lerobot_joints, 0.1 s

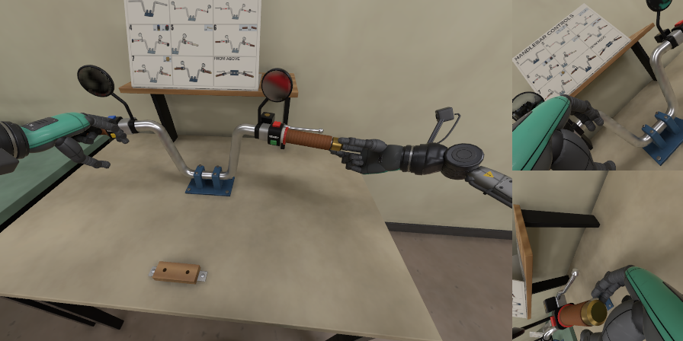R joints 37 67 -33 104 -60 37 -98, 555 -184 256, 18 97 14, 67 -2 -74, 45, tips 15 16 124, 23 77 125, 6 77 125, -10 40 66, -22 39 60. L joints 73 109 -67 126 99 -20 -3, 475 351 277, 44 -16 -88, -83 30 -47, 51, tips 15 -14 125, 24 -79 126, 6 -80 125, -10 -40 66, -21 -40 60. Torso joints 245. Base. Head 3 34. Camera 142 4 524, 75 4 -66, 5 -100 -1
{"right_j1.pos": 36.9, "right_j2.pos": 67.2, "right_j3.pos": -32.8, "right_j4.pos": 104.1, "right_j5.pos": -59.6, "right_j6.pos": 37.0, "right_j7.pos": -97.8, "right_grip.pos": 47, "right_thumb_x.pos": 15.0, "right_thumb_y.pos": 16.2, "right_thumb_z.pos": 124.1, "right_index_x.pos": 23.4, "right_index_y.pos": 76.7, "right_index_z.pos": 125.3, "right_middle_x.pos": 6.5, "right_middle_y.pos": 76.7, "right_middle_z.pos": 125.2, "right_ring_x.pos": -9.8, "right_ring_y.pos": 40.5, "right_ring_z.pos": 65.7, "right_little_x.pos": -21.7, "right_little_y.pos": 38.7, "right_little_z.pos": 60.0, "left_j1.pos": 72.6, "left_j2.pos": 109.0, "left_j3.pos": -66.6, "left_j4.pos": 126.5, "left_j5.pos": 99.3, "left_j6.pos": -20.3, "left_j7.pos": -3.2, "left_grip.pos": 53, "left_thumb_x.pos": 15.1, "left_thumb_y.pos": -13.9, "left_thumb_z.pos": 124.5, "left_index_x.pos": 23.7, "left_index_y.pos": -79.1, "left_index_z.pos": 125.7, "left_middle_x.pos": 6.1, "left_middle_y.pos": -79.8, "left_middle_z.pos": 125.3, "left_ring_x.pos": -10.2, "left_ring_y.pos": -40.3, "left_ring_z.pos": 65.8, "left_little_x.pos": -21.1, "left_little_y.pos": -39.5, "left_little_z.pos": 59.6, "t1.pos": 244.7, "forward.pos": 0.0, "left.pos": 0.0, "turn_left.pos": 0.0, "pan.pos": 2.9, "tilt.pos": 34.5}

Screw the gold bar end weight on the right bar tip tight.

{"right_j1.pos": 37.5, "right_j2.pos": 67.3, "right_j3.pos": -33.1, "right_j4.pos": 103.7, "right_j5.pos": -59.4, "right_j6.pos": 37.9, "right_j7.pos": -96.4, "right_grip.pos": 44, "right_thumb_x.pos": 15.0, "right_thumb_y.pos": 19.2, "right_thumb_z.pos": 124.1, "right_index_x.pos": 23.4, "right_index_y.pos": 74.7, "right_index_z.pos": 125.3, "right_middle_x.pos": 6.5, "right_middle_y.pos": 73.7, "right_middle_z.pos": 125.2, "right_ring_x.pos": -9.9, "right_ring_y.pos": 40.5, "right_ring_z.pos": 65.7, "right_little_x.pos": -21.6, "right_little_y.pos": 38.6, "right_little_z.pos": 60.0, "left_j1.pos": 72.6, "left_j2.pos": 109.0, "left_j3.pos": -66.5, "left_j4.pos": 126.5, "left_j5.pos": 99.2, "left_j6.pos": -20.3, "left_j7.pos": -3.2, "left_grip.pos": 53, "left_thumb_x.pos": 15.6, "left_thumb_y.pos": -14.1, "left_thumb_z.pos": 124.6, "left_index_x.pos": 23.7, "left_index_y.pos": -79.6, "left_index_z.pos": 125.7, "left_middle_x.pos": 5.9, "left_middle_y.pos": -80.6, "left_middle_z.pos": 125.2, "left_ring_x.pos": -10.3, "left_ring_y.pos": -40.4, "left_ring_z.pos": 65.8, "left_little_x.pos": -20.7, "left_little_y.pos": -39.5, "left_little_z.pos": 59.7, "t1.pos": 244.7, "forward.pos": 0.0, "left.pos": 0.0, "turn_left.pos": 0.0, "pan.pos": 2.9, "tilt.pos": 34.5}
